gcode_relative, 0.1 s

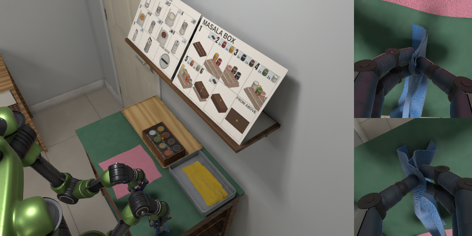R 465 -238 90, 4 0 -100, -95 30 -4, 0, tips 0 -1 143, 12 16 146, -12 15 146. L 456 -44 91, 4 1 -100, 100 3 4, 0, tips 0 11 144, 12 -6 145, -12 -3 146. Base. Camera 226 -738 1343, 38 58 -72, 84 -55 0

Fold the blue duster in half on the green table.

T1 G91 G1 X8.2 Y-0.5 Z-4.3
T2 G91 G1 X7.9 Y-1.2 Z-4.7
